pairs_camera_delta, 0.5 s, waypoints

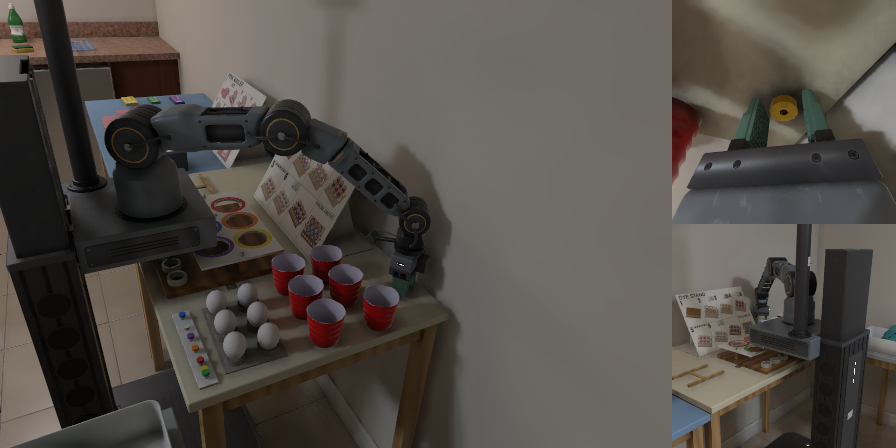R 163 146 1159, -6 87 49, 45 -41 79, 42. Base. Camera 705, 6 -87 -49

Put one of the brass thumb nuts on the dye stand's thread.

position x=-1 y=+2 z=+2 rotation rx=+0.0 ry=+0.0 rz=-0.1 grip=-40 | base forward=+0 left=+0 turn_left=+0.0
